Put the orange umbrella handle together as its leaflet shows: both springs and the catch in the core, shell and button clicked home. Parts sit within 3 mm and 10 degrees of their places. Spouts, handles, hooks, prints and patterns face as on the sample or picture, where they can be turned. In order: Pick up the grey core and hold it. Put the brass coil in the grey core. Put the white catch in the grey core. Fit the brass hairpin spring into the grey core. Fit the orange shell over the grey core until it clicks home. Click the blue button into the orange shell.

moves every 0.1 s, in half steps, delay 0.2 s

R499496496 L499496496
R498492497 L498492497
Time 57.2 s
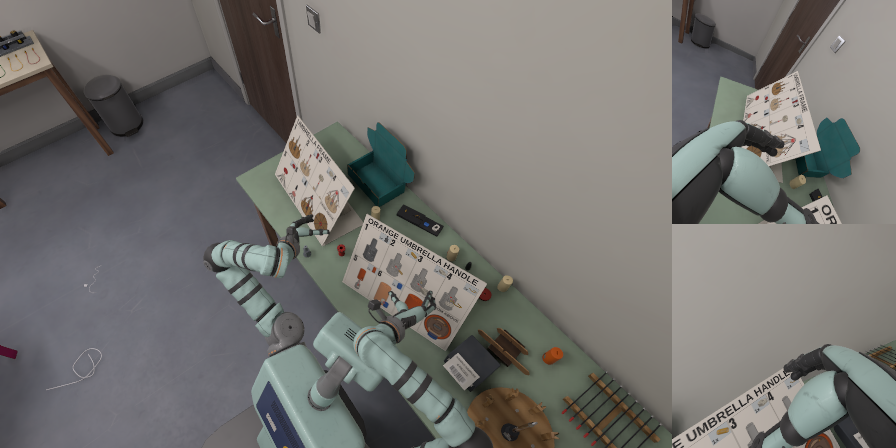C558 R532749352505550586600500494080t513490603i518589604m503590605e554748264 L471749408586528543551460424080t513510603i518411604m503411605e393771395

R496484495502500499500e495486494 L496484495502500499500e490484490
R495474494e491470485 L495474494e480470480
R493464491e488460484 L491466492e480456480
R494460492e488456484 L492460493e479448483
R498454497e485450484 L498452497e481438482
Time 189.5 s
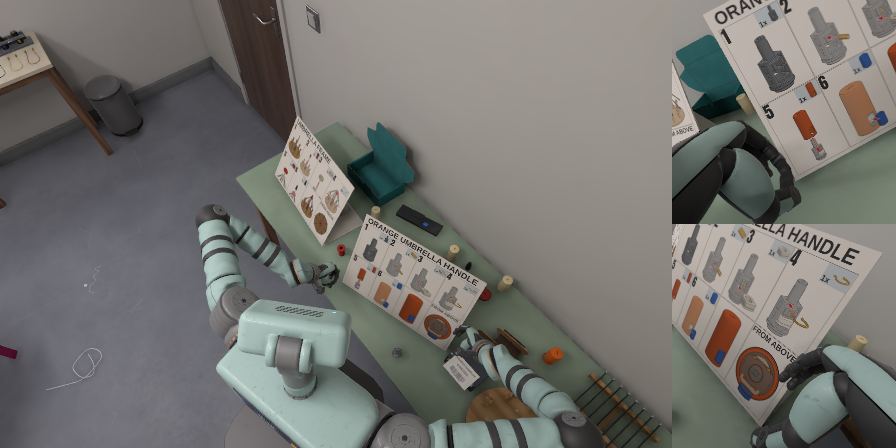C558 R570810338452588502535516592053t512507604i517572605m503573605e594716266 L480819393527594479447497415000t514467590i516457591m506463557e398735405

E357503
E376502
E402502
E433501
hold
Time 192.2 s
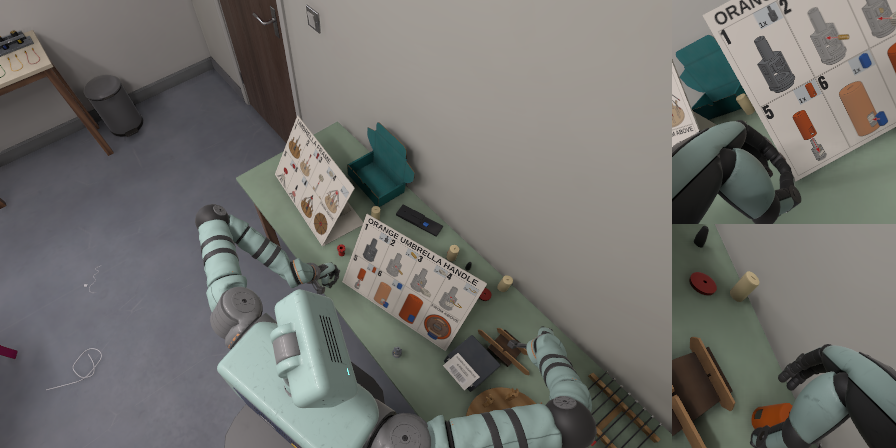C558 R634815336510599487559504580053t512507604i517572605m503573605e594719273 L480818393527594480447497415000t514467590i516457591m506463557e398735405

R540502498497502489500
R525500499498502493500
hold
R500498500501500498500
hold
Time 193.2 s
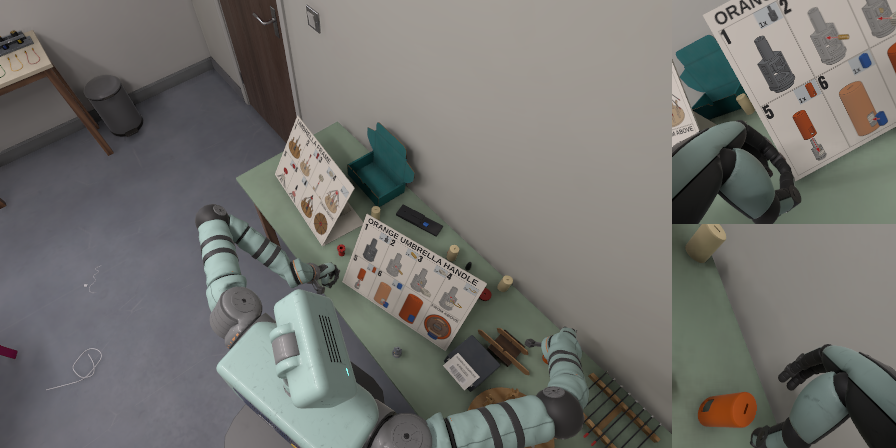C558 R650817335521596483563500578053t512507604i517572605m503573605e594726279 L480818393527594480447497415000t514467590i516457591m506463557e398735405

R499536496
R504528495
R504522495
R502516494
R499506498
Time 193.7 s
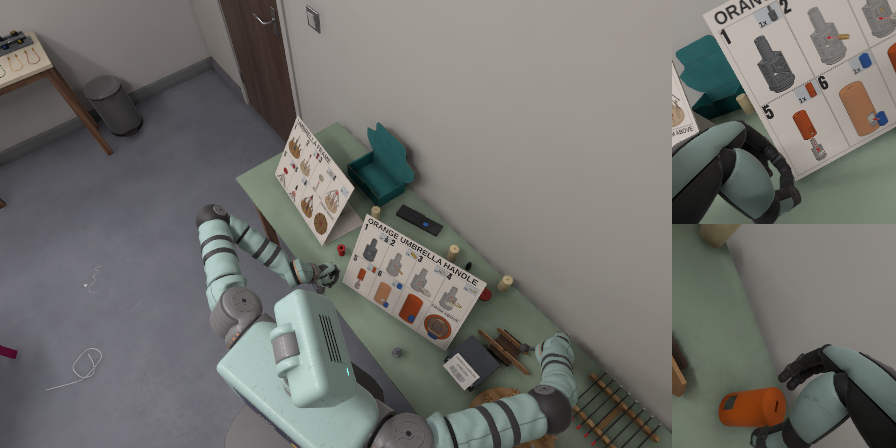C558 R650828335521596483563500578053t512507604i517572605m503573605e593735281 L480819393527594480447497415000t514467590i516457591m506463557e398735405

R499500498
Li501501499
Rt500504500i500498500m501497500
Rt500507500i500495500m501495500
Rm500495500 Li500501500
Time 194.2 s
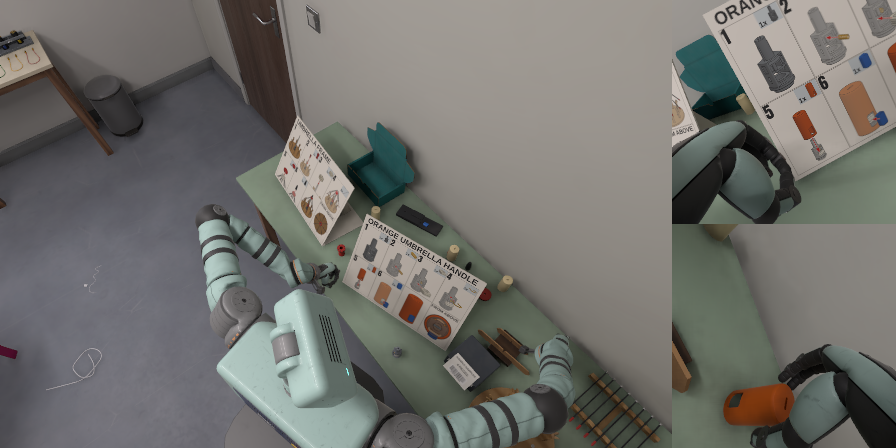C558 R651830335521596483563500578053t512507604i517572605m503573605e592738282 L480819393527594480447497415000t514467590i516457591m506463557e398735405

Rt500505500i500495500m500495500
Rt500504500i500495500m500495500
Rt500504500i500495500m500495500
Ri500495500m500495500
Rt500503500i500495500m500495500 Li500502499
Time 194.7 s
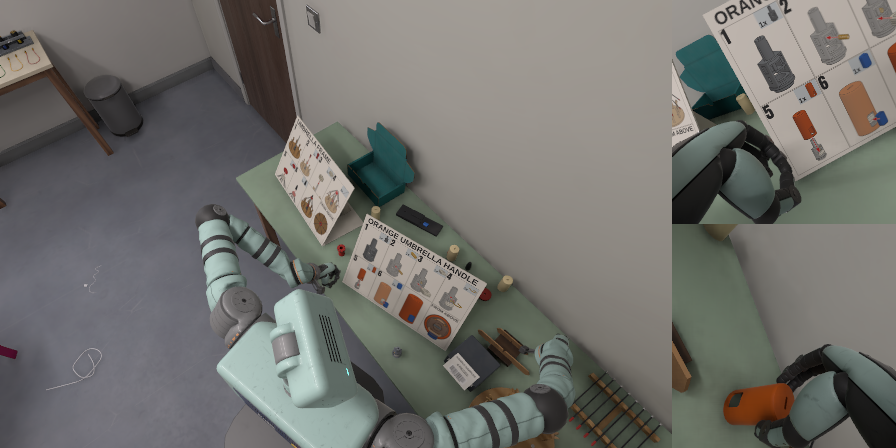C558 R651830335521596483563500578040t512514604i517566605m504566605e592738282 L480819393527594479447497415000t514467590i517457591m506463557e398735405

Rt500499500i500499500m500495500
Rm500498500
Rt501505499i500496499
Rt501512498i500493498m500499499
Ri500493499
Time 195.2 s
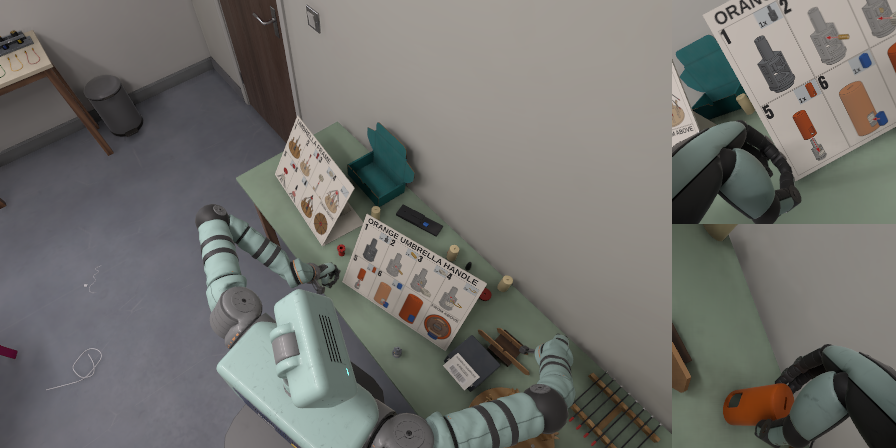C558 R651830335521596483563500578035t512514604i517562606m504561605e592738282 L480819393527594479447497415000t514467590i516457591m506463557e398735405

Rm500498499
Rt501510499i500493499
Rm500497500
hold
Rt501510498i500492498m500497499
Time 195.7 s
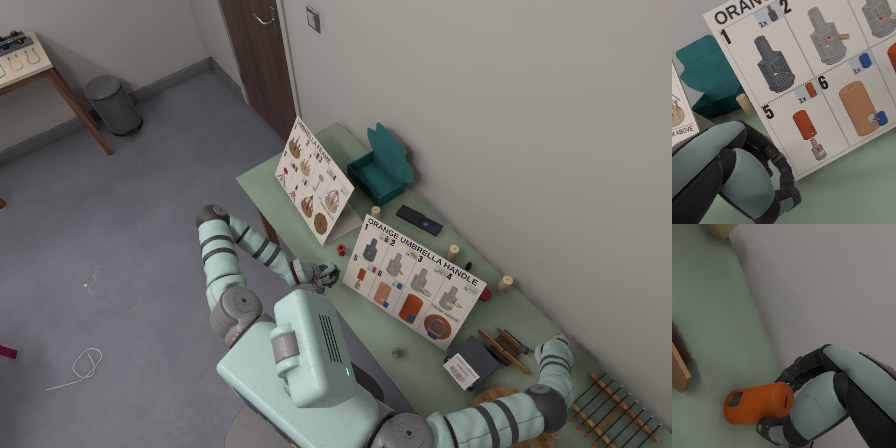C558 R651830335521596483563500578032t512516604i518562605m503561605e592738282 L480819393527594480447497415000t514467590i516457591m506463557e398735405

Rt501511498
Rm500497499 Li500501500
Lt501502503i499496505m500501504
Lt500511511i498481514m499499520
Lt498530515i497465514m498483539
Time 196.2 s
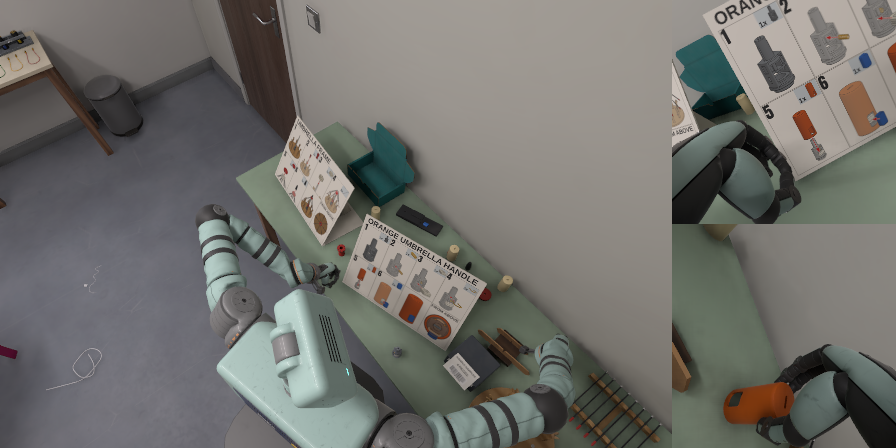C558 R651830335521596483563500578032t512516604i518561605m503561605e592738282 L480819393527594479447497415000t514467590i516457591m506463557e398735405

Lt498538511i501459507m498457543
Lt498532504i503471500m498449530
Lt500520498i504485498m500461511
Lm500482501
Lt500504499m500493499
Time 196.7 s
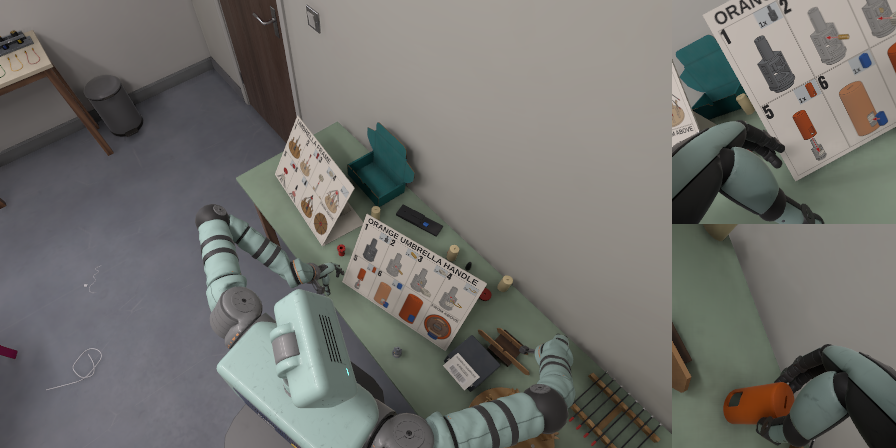C558 R651830335521596483563500578032t512516604i518561605m503561605e592738282 L480819393527594479447497415074t513505605i516414605m503423606e398735405

hold
R497494497t501512498i499492499 L501498496t500492501i500504501m500504500
R497486497 L508500492497504497500t500488501i500509501m500511500
R496472499 L517502484491510494500t500487501i500512501m500512500
R496454499t501512498i500491498 L530504475486516490500t500489500i500512500m500512500
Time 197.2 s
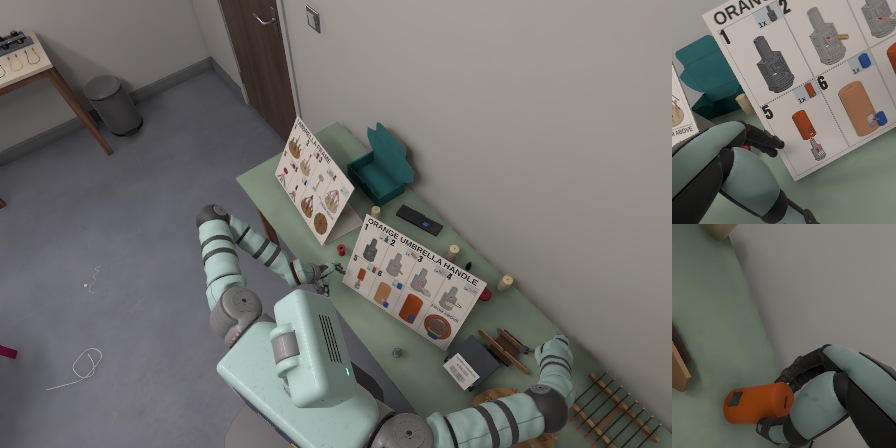C558 R650830334521596483563500578032t512516604i518561605m503561605e593738282 L480819393527594479446497416080t513507604i518413605m503414605e398735405

R496438501m500496499 L540508467483520487500t500495500i500505500m500505500
R490428506497504503500t501513498 L548510461481524485500t500496500i500504500m500505500
R478430511494510509500i499490498e499448504 L550510460479524484500t500494500i500502500m500501500
R461446522490518514500t501514497e495464511 L550510460478524484500t500499500i501500500
R444462530489526516500i499491498e491472533 L550510460479526484500t500497500i500501500m500501500
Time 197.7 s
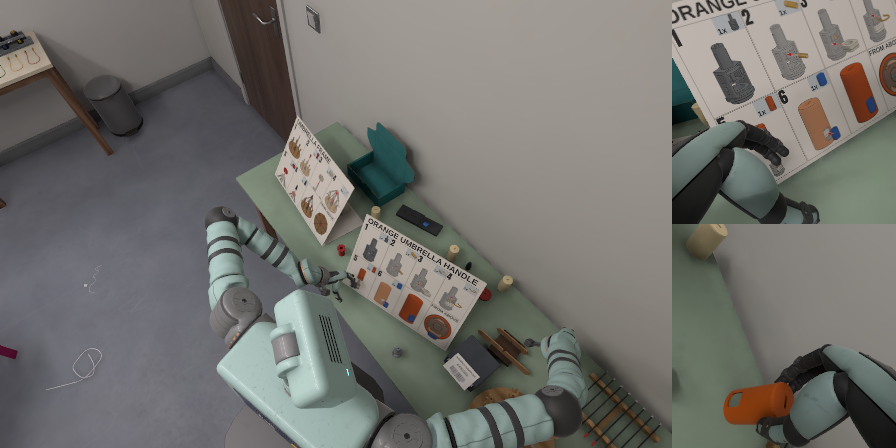C558 R649815336519596481564502576032t512516604i518561605m503560605e594727279 L491821384531586460431492428055t513494604i518426605m503427605e403740406

R428468530491530512500 L550512460479526484500t500501500i500502500
R415468522490534508500 L552510460479524484500
R407474514490536506500 L550510460479524484500
R404480509493536504500e486480527 L550510460479524484500
R403484505495536503500e489488524 L553512458479524484500e530524496
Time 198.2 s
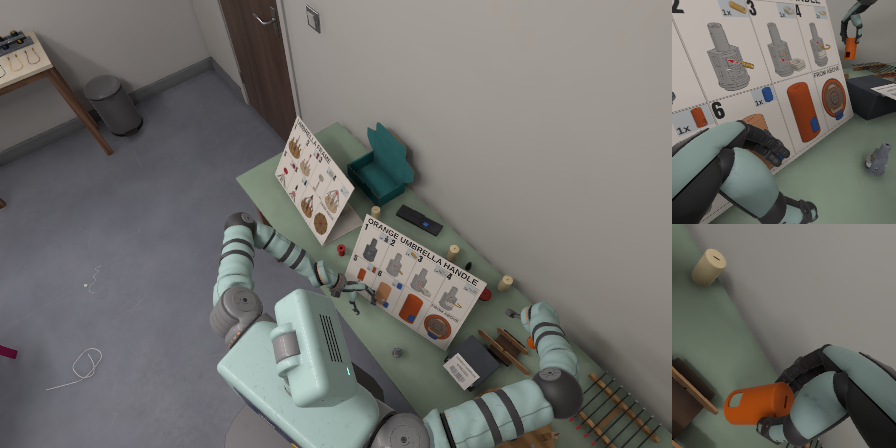C558 R631806342502595470582516556031t512517604i517561605m503560605e591715285 L506824372531571436415490449052t513492605i518428605m503428605e414749407

R402488502493536502500 L553512458479524484500e555550482
R400490502494536500500 L552510460479524484500e556550478
R397494499494536500500 L545510465481520487500e556544476
R397494497492536498500 L537506471485516488500e548534478
R395496496493536496500 L527504476490514491500e541526480
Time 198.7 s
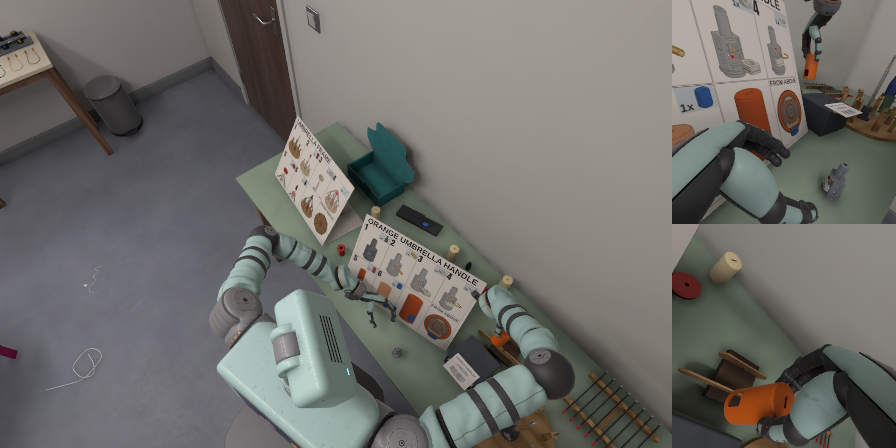C558 R604803343490594466595519524031t512517604i517561605m503560605e587709293 L520828361522552417404496472052t513493605i518428605m503428605e429762403

R396498494495536495500 L517504482493508494500
R398500493497536495500 L511500489495504496500
R398504495500536494500
R398506495500536492500
R397506497503536490500
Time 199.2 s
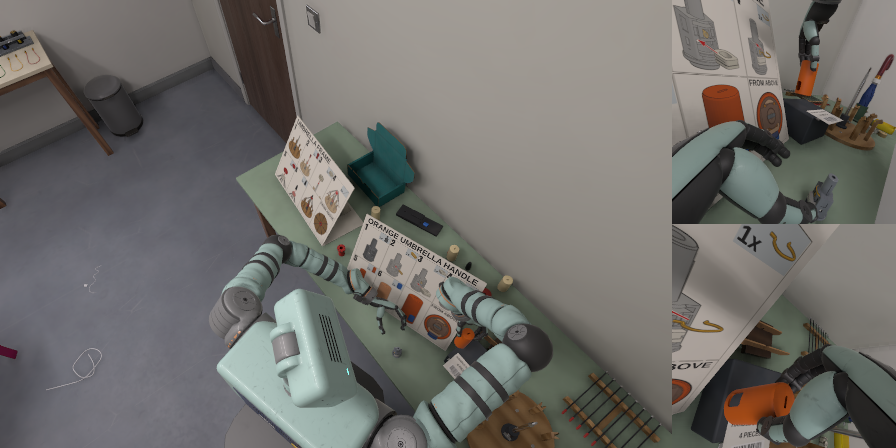C558 R576803342483593467598515490031t512517604i517561605m503560605e580708305 L526829356517543411402500481052t513493605i518428605m503428605e438768398

R397508497503534488500
R398510495503534488500
R400510495501534490500
R406510495500532492500
R417514494500528492500
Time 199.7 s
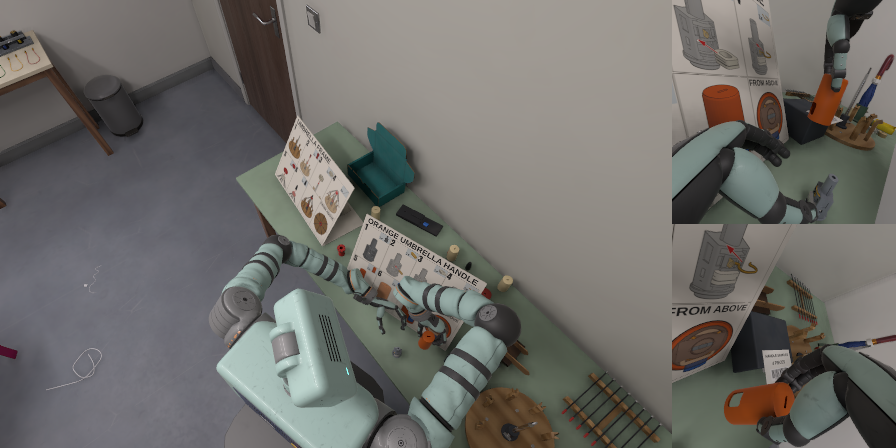C558 R547806341484596475591505459031t512517604i517561605m503560605e570714319 L526829356517543411402500481052t513493605i518428605m503428605e438768398

R436518493499522496500
R458522495499514498500
R480522497498506499500 L501498496
R497518497500502500500
hold
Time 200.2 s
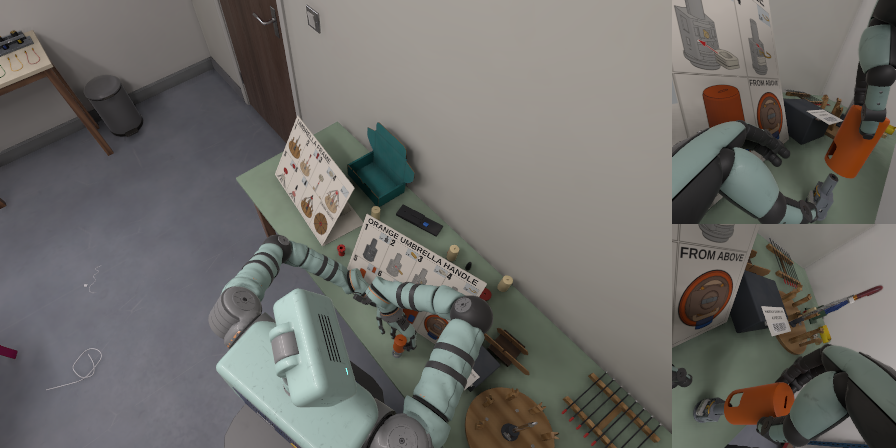C558 R529812341485596477581499441031t512517604i517561605m503560605e561724327 L526829356517543412402500481052t513493605i518428605m503428605e438768398

R501500498
hold
hold
R501506496
R501516496502500501500
R501522498
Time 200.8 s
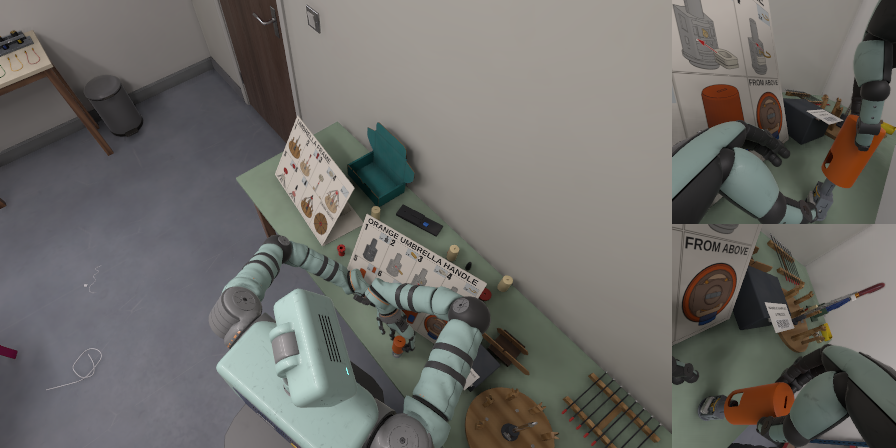C558 R529814341485596478580499440031t512517604i517561605m503560605e560726328 L526829356517543412402500481052t513493605i518428605m503428605e438768398

R501522498502502501500
R501518498
R501514498502500501500e503518497
hold
hold
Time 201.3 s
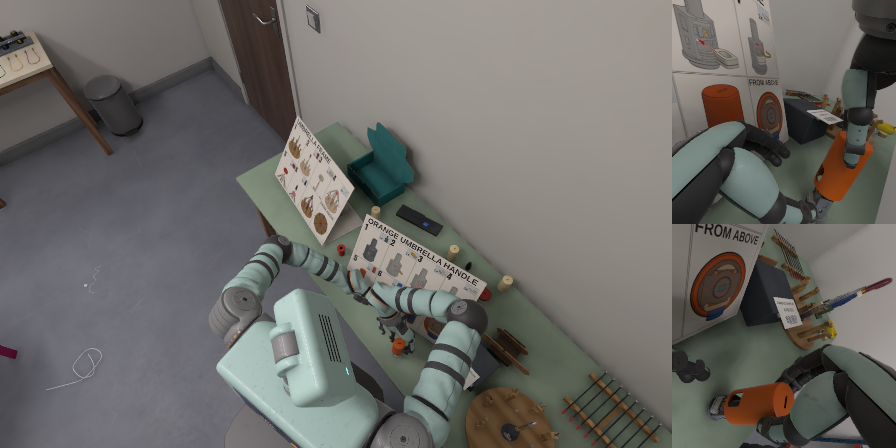C558 R530820341484596479580500440031t512517604i517561605m503560605e560730328 L526829356517543412402500481052t513493605i518428605m503428605e438768398

hold
R499498498
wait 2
R501500496t500513497m501497499
R501506496501498498500
R499512498
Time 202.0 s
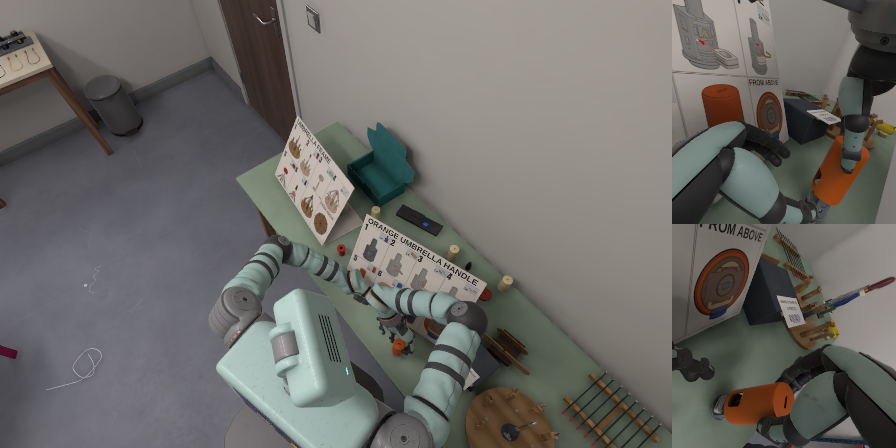C558 R530821341484596479580501440031t512517604i517561605m503560605e560732328 L526829356517543412402500481052t513493605i518428605m503428605e438768398

R499516498500500500500
R501518498
R501520498
R499518498
R499514498
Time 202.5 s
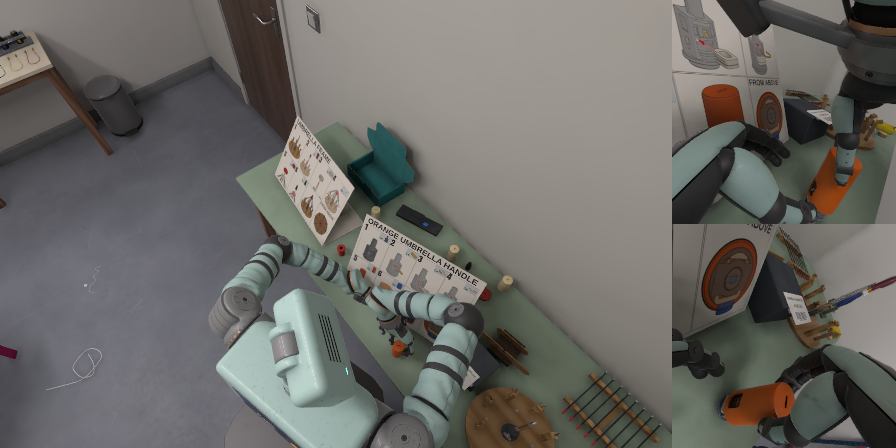C558 R530826340484597479580500440032t511517604i517561605m504561605e559735328 L526829356517543412402500481052t513493605i518428605m503428605e438768398

R501510498
R501508498
R501508498
R501508498t504513498m500496499
hold
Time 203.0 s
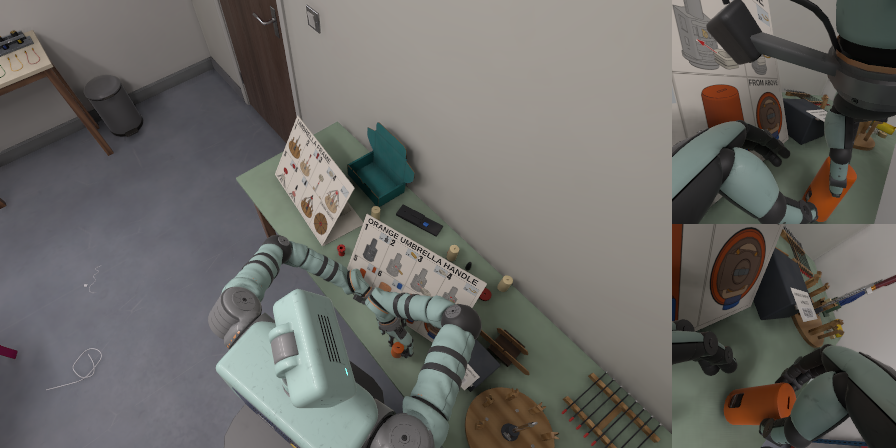C558 R529829340484597479580500440031t510517604i517561605m504561605e558738328 L526829356517543412402500481052t513493605i518428605m503428605e438768398

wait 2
Rt506513498
R501504498
R501498498
R501496498
R501496498498502499500
R501496498496504501500
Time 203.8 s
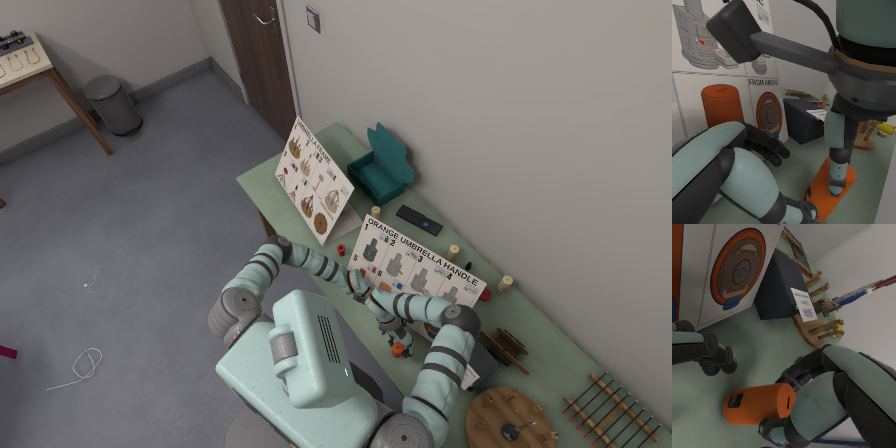C558 R530829341484597479580500440032t511516604i517561605m504561605e558738328 L526829356517543412402500481052t513493605i518428605m503428605e438768398

R501496498496506501500
R501496498496504501500
R501496498496504501500
R501496498496504501500
R500496500496504501500
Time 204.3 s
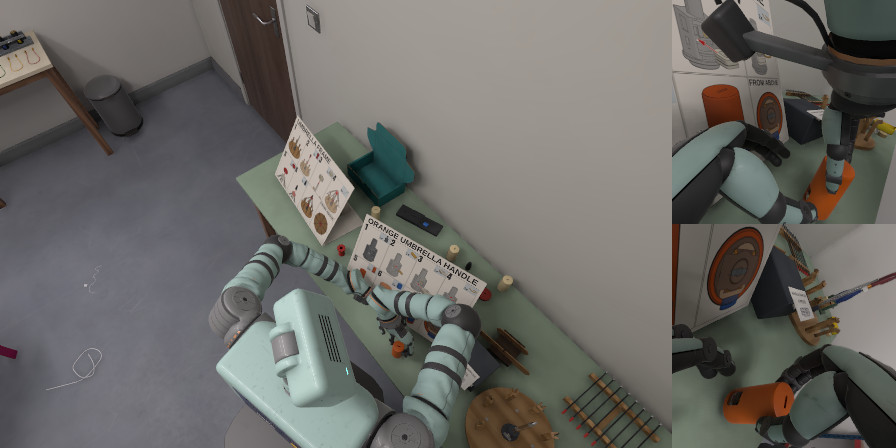C558 R530828341483596477578499438032t514516604i517561605m504560605e558738328 L526829356517543412402500481052t513493605i518428605m503428605e438768398

R500496500498504501500
R500496500498504501500
R501496498t500514497
hold
hold
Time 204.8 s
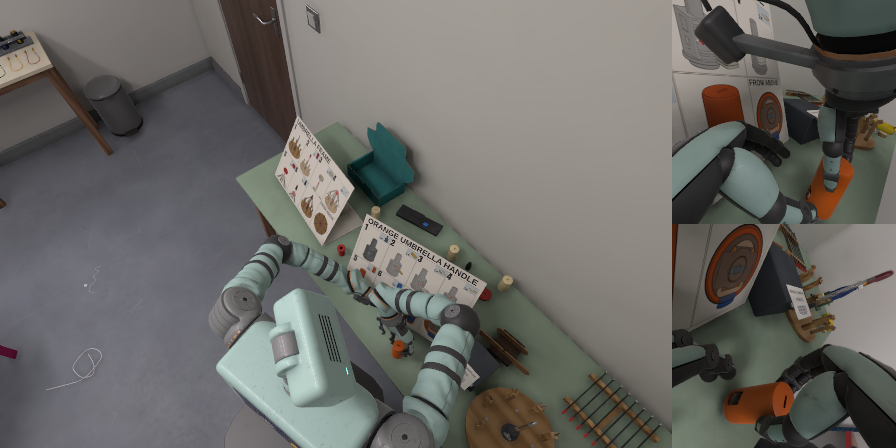C558 R530828341481595474576497435032t514516604i517561605m504560605e557738328 L526829356517543412402500481052t513493605i518428605m503428605e438768398

hold
hold
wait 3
R501498496
R501498496502498499500
R501498496504496499500
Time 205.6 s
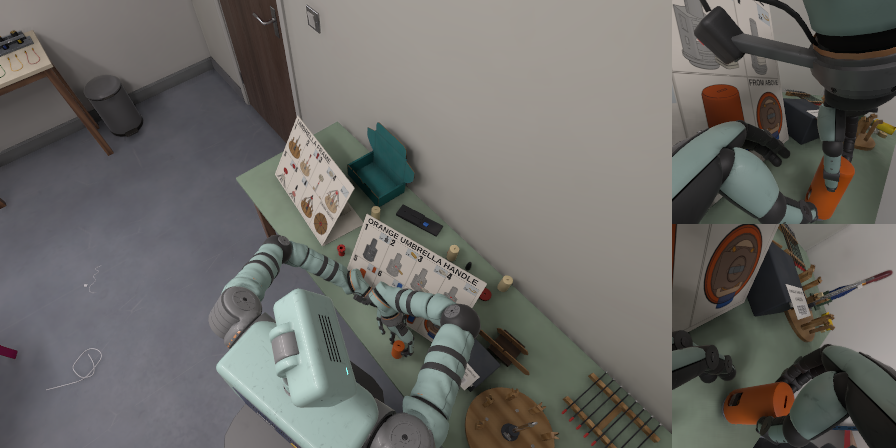C558 R530828341481595474576497435032t513516604i517561605m504560605e557738328 L526829356517543412402500481052t513493605i518428605m503428605e438768398

R499498498504494499500
R499498498504494499500
R499498496504496499500
R499498496504496499500
R499498496504496499500
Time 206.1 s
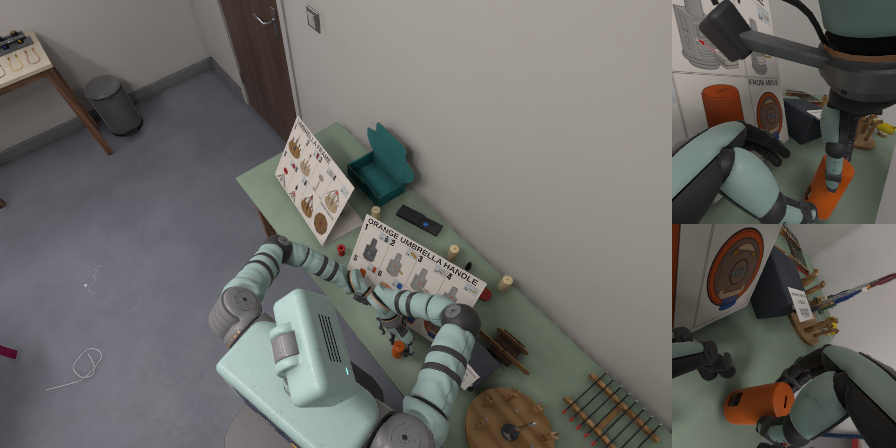C558 R530828341483596476578499438032t513516604i517561605m504560605e558738328 L526829356517543412402500481052t513493605i518428605m503428605e438768398

R499498496502496501500t500514497
R499498498502496501500
R501496498
hold
hold
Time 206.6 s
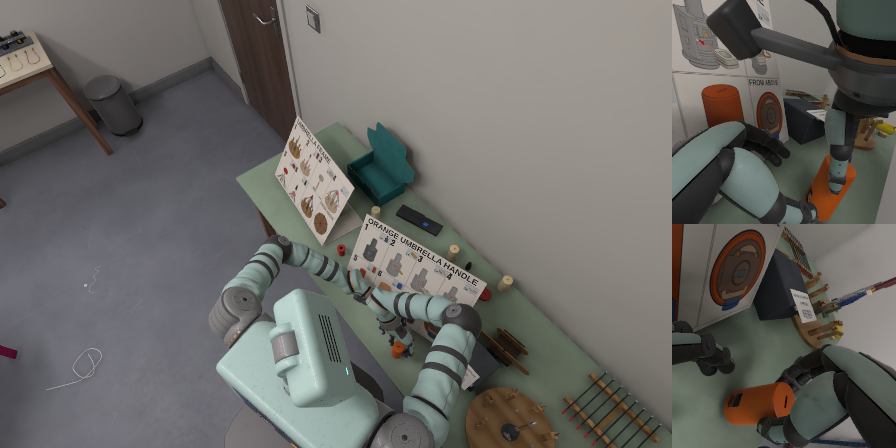C558 R530828340484596478581500441031t512516604i517561605m504560605e558737328 L526829356517543412402500481052t513493605i518428605m503428605e438768398

hold
R499498498
R499498498501502498500
hold
R501498498501502498500
hold
R501498498500502500500
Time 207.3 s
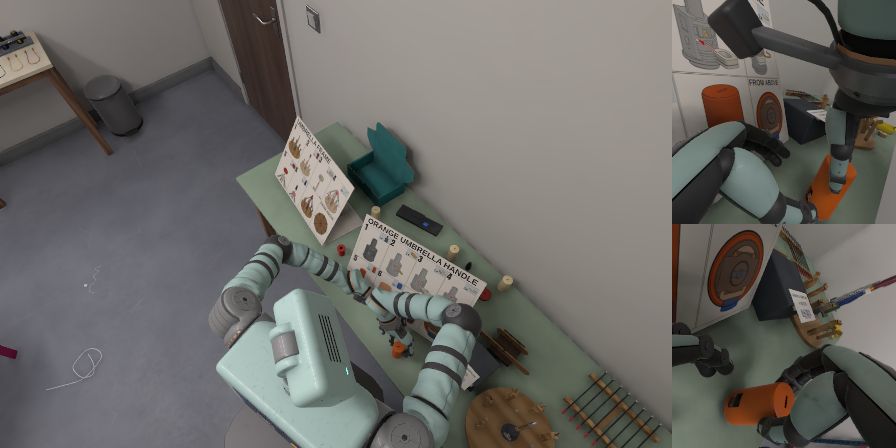C558 R530828340485596479580500440031t512516604i517561605m504560605e558737328 L526829356517543412402500481052t513493605i518428605m503428605e438768398

hold
R499498498
R499500498
R499502498
R501504498
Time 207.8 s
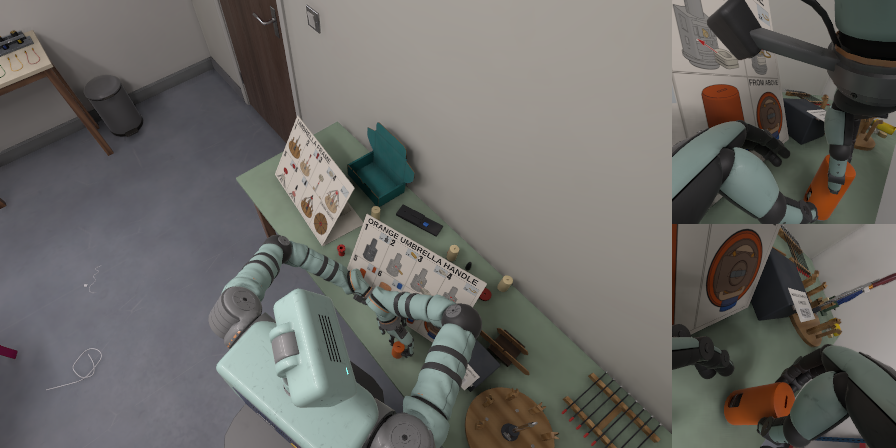C558 R530828341485597479579499439031t512516604i517561605m504560605e558737328 L526829356517543412402500481052t513493605i518428605m503428605e438768398

R501506498
R499506498
R499508496
hold
hold
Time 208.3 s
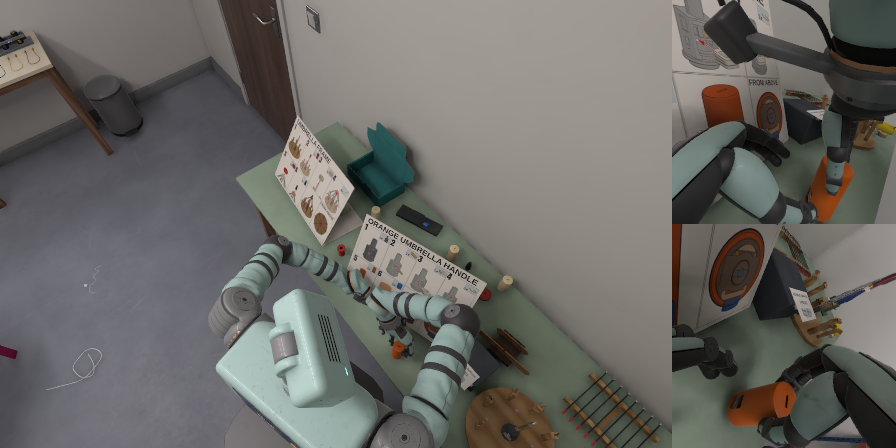C558 R530829341485597479579499439031t511516604i517561605m504560604e558738328 L526829356517543412402500481052t513493605i518428605m503428605e438768398

R499504496
R499502496
R499500496t503514498
R499498496
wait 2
R499500496
hold
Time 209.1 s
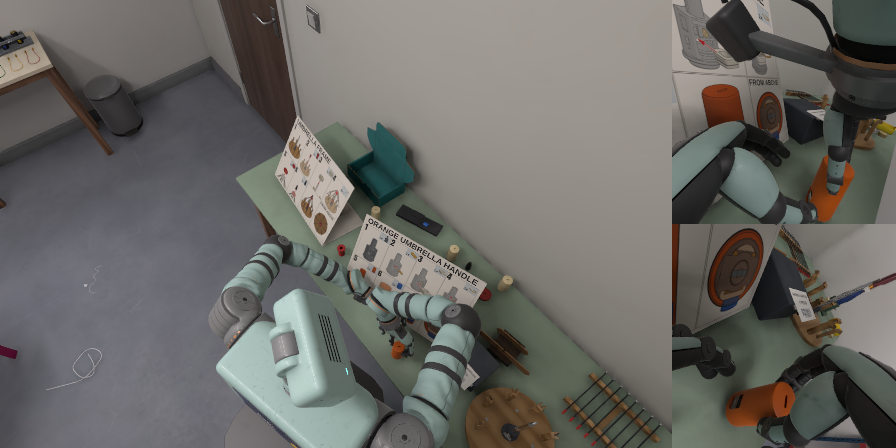C558 R530828341485597479579499439031t512516604i517561605m504560604e558738328 L526829356517543412402500481052t513493605i518428605m503428605e438768398

R499500496
hold
R499500496
hold
hold
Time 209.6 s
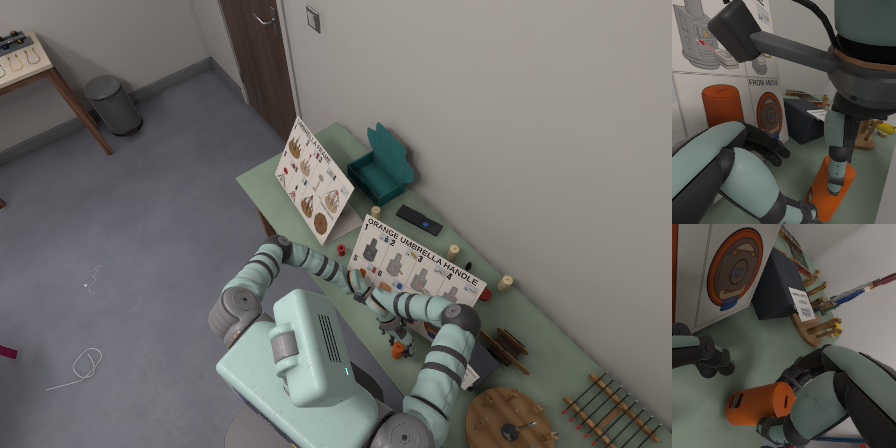C558 R530828340485597479579499439031t512516604i517561605m504560605e558738328 L526829356517543412402500481052t513493605i518428605m503428605e438768398

R499498496
R499496496
R501496496501502498500
R501496496
R499496498500500500500
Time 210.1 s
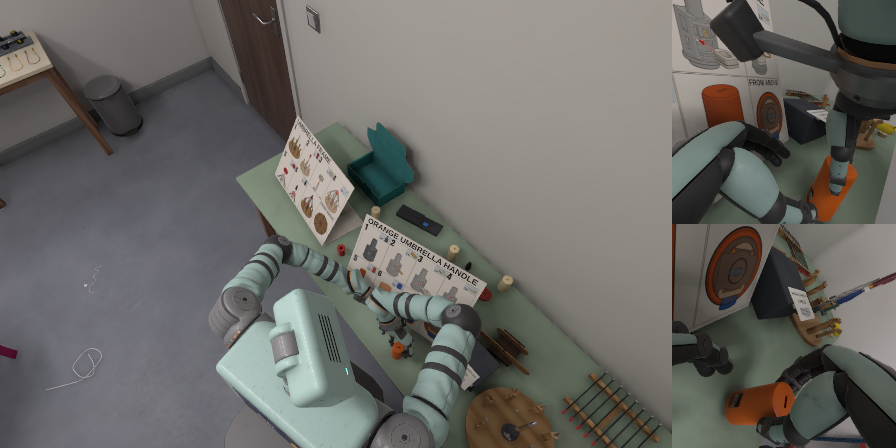C558 R530828340484597479579499439032t512516604i517561605m504560605e558737328 L526829356517543412402500481052t513493605i518428605m503428605e438768398

R499496498
hold
hold
R499496496504500499500
R500496494508498500500
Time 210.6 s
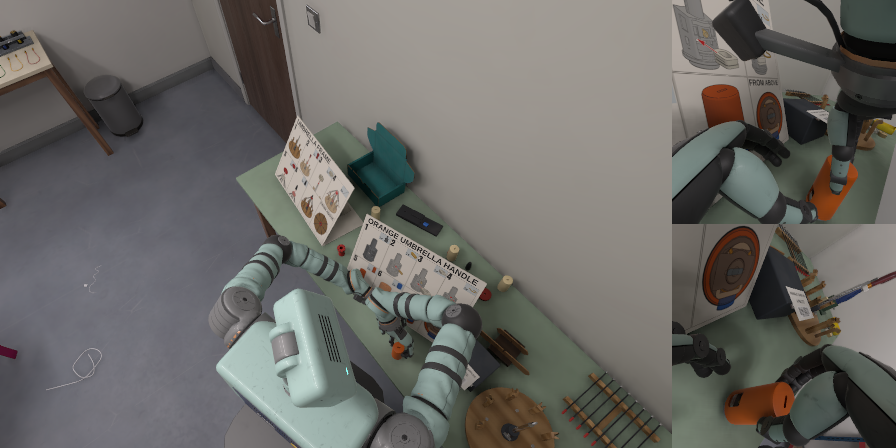C558 R530828340485597479579499439032t513516604i517561605m504560605e558737328 L526829356517543412402500481052t513493605i518428605m503428605e438768398

R500496492511498499500
R499496489515498498500
R496496484520498495500
R495496480525500492500
R494496478527500491500e515504490
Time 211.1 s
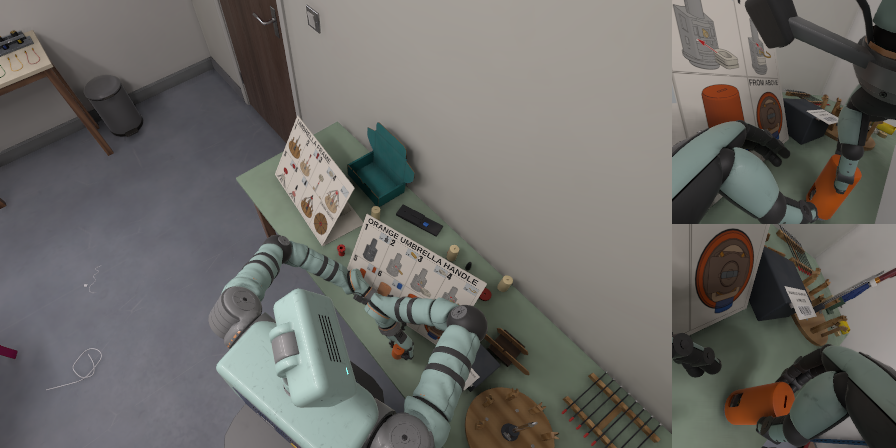C558 R530828338487599489580504440032t513516604i517561605m504560605e561736327 L526829356517543412402500481052t513493605i518428605m503428605e438768398

R492498477527500491500
R494500478525500492500
R495500482522500496500
R495500486516500496500
R497498489509500496500
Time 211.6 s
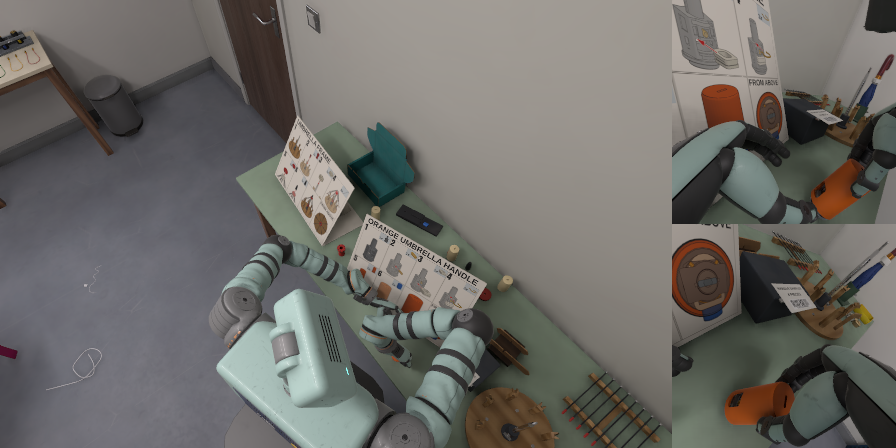C558 R528828334494599514581513442032t513516604i517561605m504560605e564737325 L526829356517543412402500481052t513493605i518428605m503428605e438768398

R498498493504500499500
hold
R502496501498500501500
R503496505491500502500
R503496511484500504500
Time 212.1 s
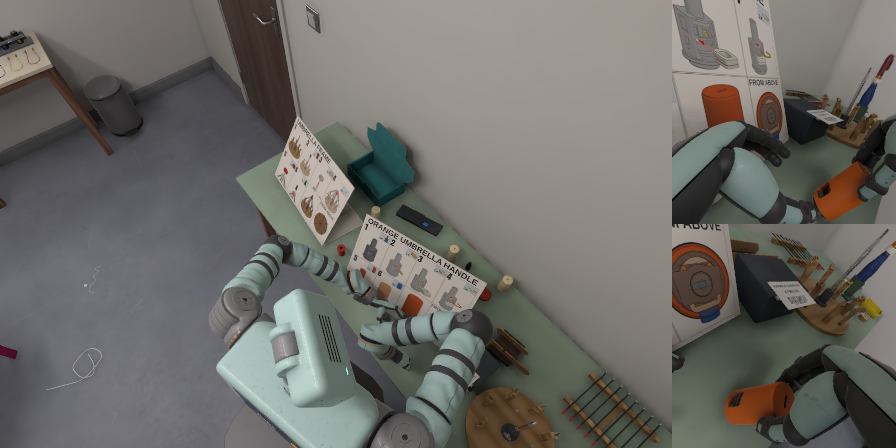C558 R528828333495598520581515443032t513516604i517561605m504560605e564737325 L526829356517543412402500481052t513493605i518428605m503428605e438768398

R504496516478500506500
R505496518475500508500
R505496518475500508500t500514497i500491499m500497500
R504496516478500506500
R503498513482500505500
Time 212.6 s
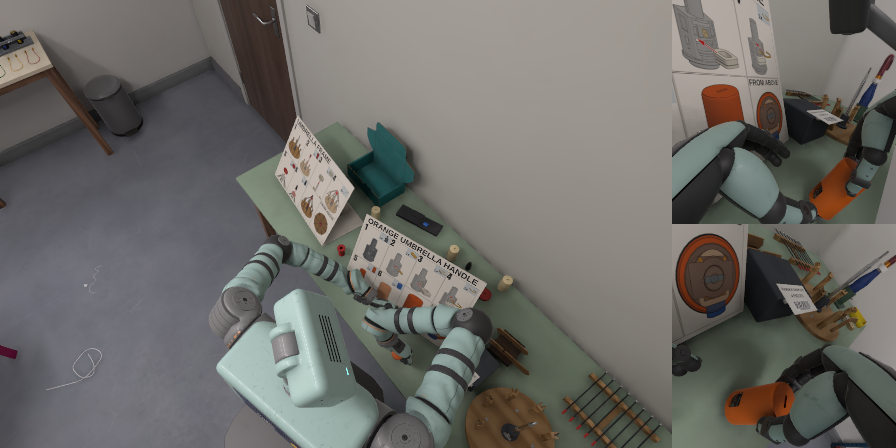C558 R529828336490600502580509441032t513516604i517561605m504560605e563736325 L526829356517543412402500481052t513493605i518428605m503428605e438768398

R504498509486500505500
R502498507489500503500
R501498504489500503500
R501498502491500504500
R502498501495500503500
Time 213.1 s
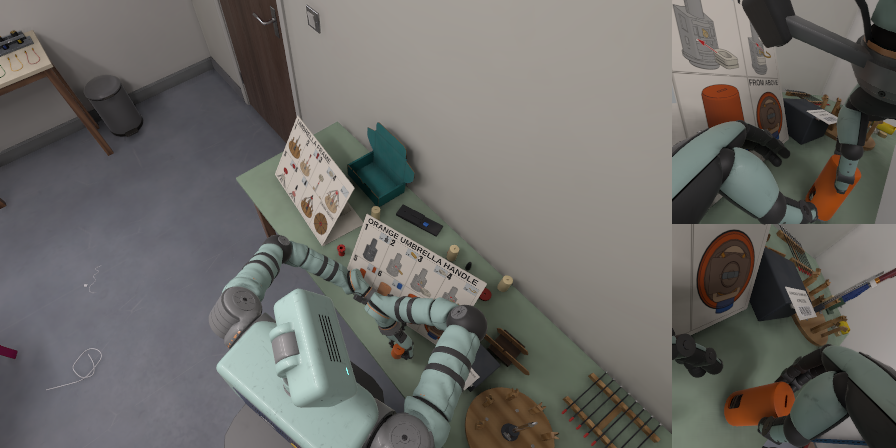C558 R529828339486598486580503440032t511517604i518562606m504561606e560736327 L526829356517543412402500481052t513493605i518428605m503428605e438768398

R502500501498500501500
R500500500498500499500t503513498i500490498
hold
hold
hold
